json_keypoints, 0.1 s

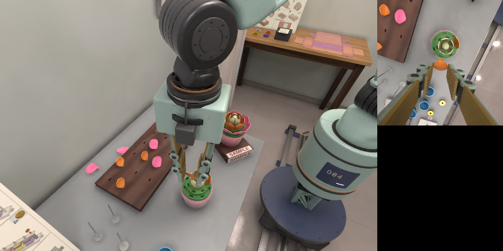R 643 -467 201, 0 2 -100, -23 97 1, 33. Camera 907 -343 636, -65 -33 -68, -48 88 3
{"arm": {"points": [642.1, -469.3, 320.8, 648.7, -493.0, 200.4, 636.5, -441.9, 201.2]}}

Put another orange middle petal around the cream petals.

{"arm": {"points": [641.4, -466.1, 288.8, 646.3, -490.4, 168.5, 640.0, -438.7, 169.1]}}
